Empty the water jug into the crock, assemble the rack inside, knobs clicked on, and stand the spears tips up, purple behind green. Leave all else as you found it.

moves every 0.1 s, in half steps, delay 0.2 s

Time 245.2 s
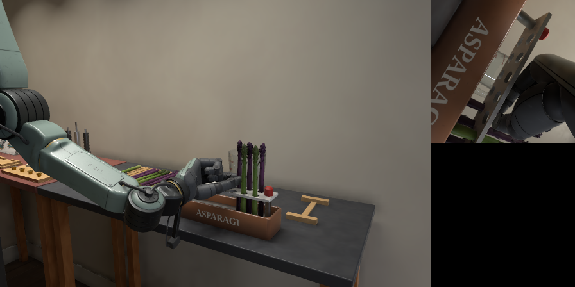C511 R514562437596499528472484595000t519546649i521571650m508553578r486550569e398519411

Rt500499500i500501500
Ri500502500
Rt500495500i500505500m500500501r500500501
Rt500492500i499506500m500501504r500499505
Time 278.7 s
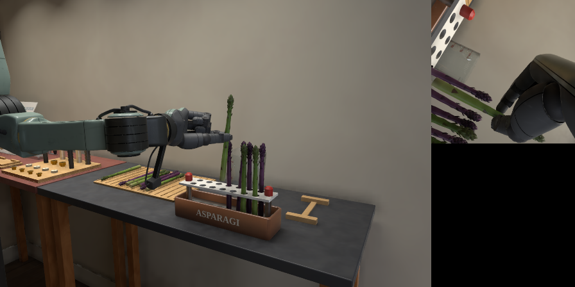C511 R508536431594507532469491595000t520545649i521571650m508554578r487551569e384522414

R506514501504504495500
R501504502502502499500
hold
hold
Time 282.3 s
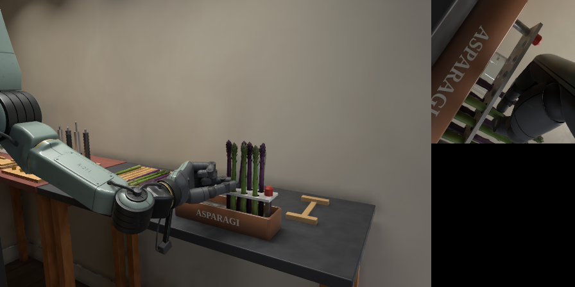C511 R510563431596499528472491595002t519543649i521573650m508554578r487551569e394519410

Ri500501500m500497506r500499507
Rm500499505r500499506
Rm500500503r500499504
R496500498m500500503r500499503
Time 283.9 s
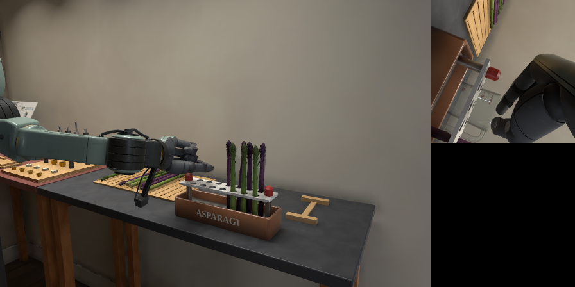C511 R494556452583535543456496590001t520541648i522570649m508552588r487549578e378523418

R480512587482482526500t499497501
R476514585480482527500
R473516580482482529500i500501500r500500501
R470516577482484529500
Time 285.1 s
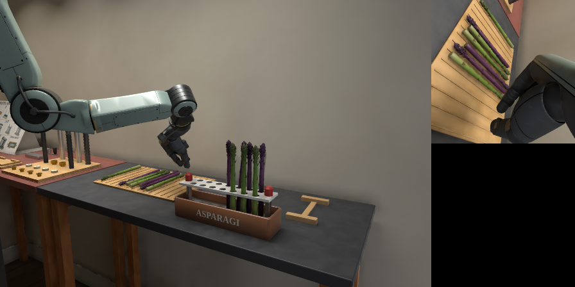C511 R471568501528591530429499571003t519540649i521572650m508552589r487549579e401517433

R460518547475488526500
R465520544476490525500
R474524535478492521500
R478524524482492519500
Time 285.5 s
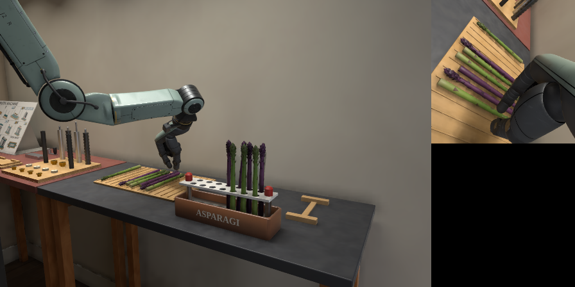C511 R462573511508599513424498565003t519540649i521572650m508552589r487549579e410511444

R486518515487494512500
R492512509492496509500
R495506504
hold
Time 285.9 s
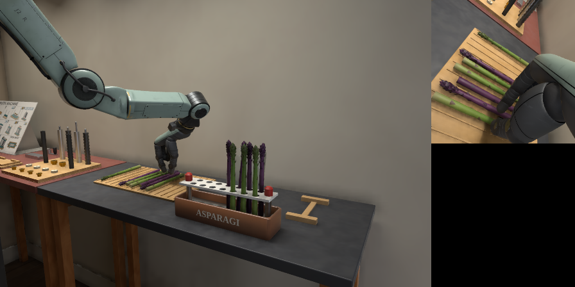C511 R458577515497600502421497561003t519540649i521572650m508552589r487549579e417505452

hold
R502512503
R506524508
R506526508
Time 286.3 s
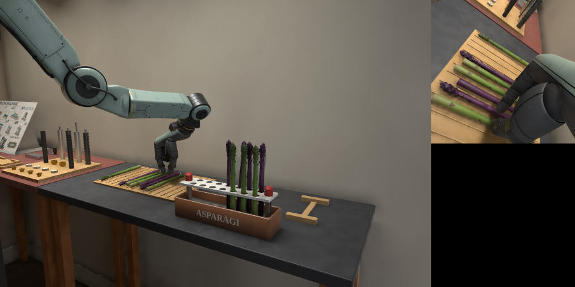C511 R458578515497600502421496561003t519540649i521572650m508552589r487549579e417504452

R504522505
R501520502
R500514500
R497508502
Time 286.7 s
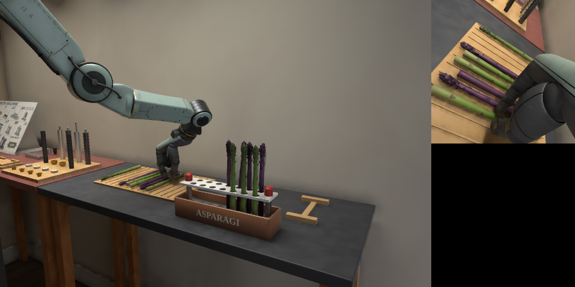C511 R459584516497600502421496561003t519540649i521572650m508552589r487549579e420502455

R497504502
R503502498
R508500494
R505500496
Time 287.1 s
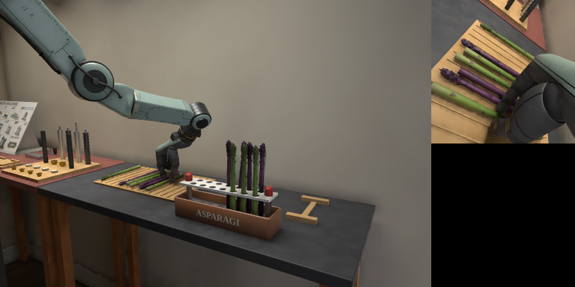C511 R459585516497600502421496561003t519540649i521572650m508552589r487549579e421502455

R497500502
R495504504
R498508501
hold
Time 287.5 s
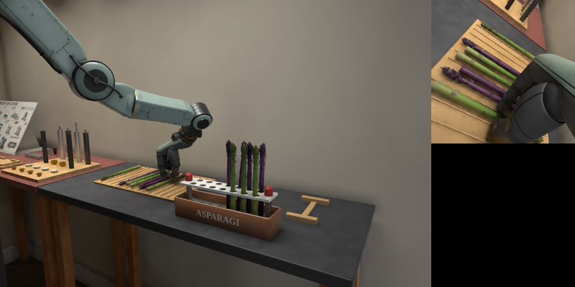C511 R459585516497600502421496561003t519540649i521572650m508552589r487549579e421501455

R499506498
Rt500502500i500498500
Rt500505500i500495500
Rt500505500i500497500
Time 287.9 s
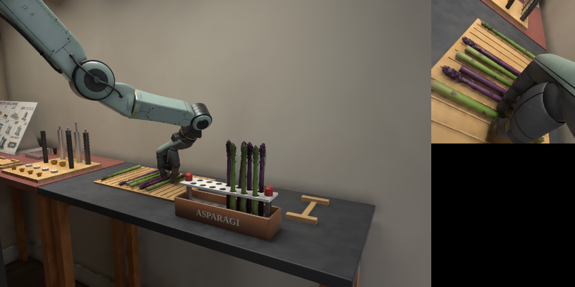C511 R459586516497600502421497561002t519541649i521572650m508552589r487549579e421501455

R497506500500502500500t500506500i500500499
Rt500507499i500500499
Rt500505499i500497499
Rt501505498i501493499m500500499r500500499
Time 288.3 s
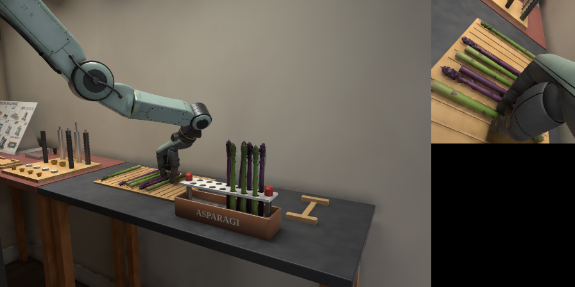C511 R459585516498600502422497562000t519545649i521572650m508552589r487549579e421502455

Rt501506498i501490498m500500496r500500496
Ri501491498
R502502499m500500496r500500496
R502498499m500500496r500500497
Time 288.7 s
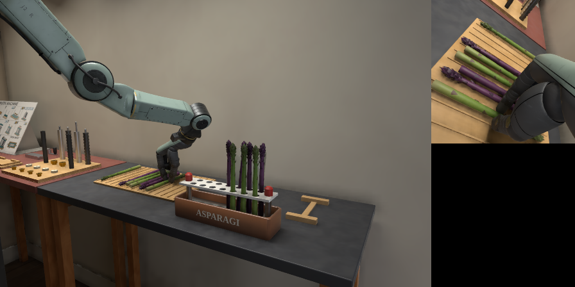C511 R459585516497600502422497562000t519545649i521570651m508553586r487549576e421502455

R503492498m500500496r500500497
R505488496t501508498m500500496r500501497
R510492493
R514500489i501493498m500501497r500501498
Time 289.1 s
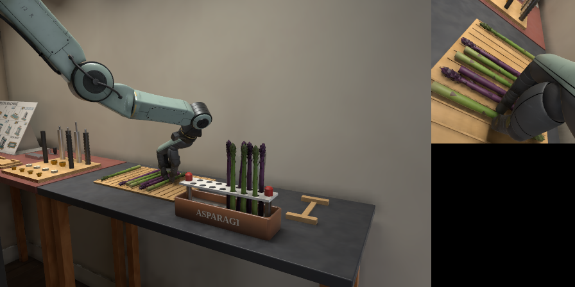C511 R460584516497600502422497562000t519545649i521569651m508553581r487549572e420502454

R512510493
R506516498t501506498i501495498r500501499
R500510500t500502499i500498499m500499501r500500501
Rt500499500i500501500
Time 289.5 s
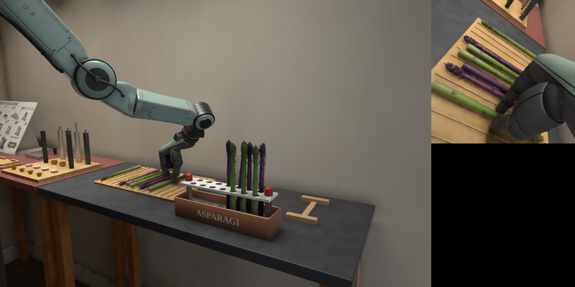C511 R462585515497600502422496562000t519546649i521569650m508554578r487550570e423500455

hold
Rt500499500i500501500
Rt500499500
Rt500497500i500502500
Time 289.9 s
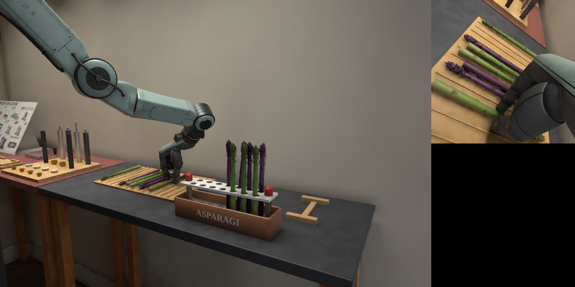C511 R462586515497600502422497562000t519544649i521571651m508553580r487550571e423500455

hold
Rt500501499i500497499m500500510r500498508
Rt501506499i501493498m500500508r500499506
Rt501507498i501492498m500500501r500500501
Rr500500496
